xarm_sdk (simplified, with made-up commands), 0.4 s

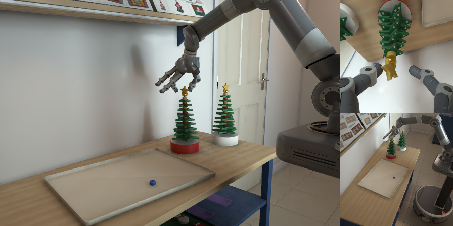R 766 16 326, 41 -12 -90, 27 96 0, 50, tips 0 -38 176, 30 123 159, 0 35 178, -30 124 157. Base. Camera -318 916 482, 78 -59 -20, -60 -80 -1
arm.set_servo_cartesian([765.7, 15.6, 326.4, -180.0, 25.3, 164.1])
arm.set_gripper_position(281)
arm.move_thumb(0.0, -38.1, 176.1)
arm.move_index(30.3, 122.6, 158.9)
arm.move_middle(0.0, 35.5, 177.9)
arm.move_ring(-30.3, 124.4, 156.7)
base.move(0.0, 0.0, 0.0)

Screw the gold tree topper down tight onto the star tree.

arm.set_servo_cartesian([766.1, 11.3, 326.4, -179.8, 25.1, 164.0])
arm.set_gripper_position(285)
arm.move_thumb(0.0, -39.0, 175.9)
arm.move_index(30.3, 125.7, 155.8)
arm.move_middle(0.0, 34.8, 178.4)
arm.move_ring(-30.3, 123.6, 157.7)
base.move(0.1, 0.1, 0.0)
